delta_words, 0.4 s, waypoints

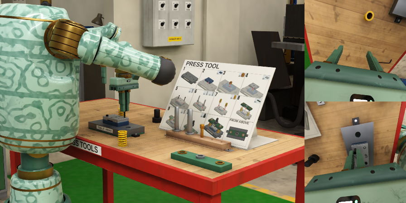R -106 347 1771, 0 100 -2, -68 -1 -73, 9. L -180 280 2082, 0 100 0, -73 0 -69, 72. Base. Camera 439, 0 18 98, 100 0 0

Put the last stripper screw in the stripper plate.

R down 22 close 9 L right 0 B500500500
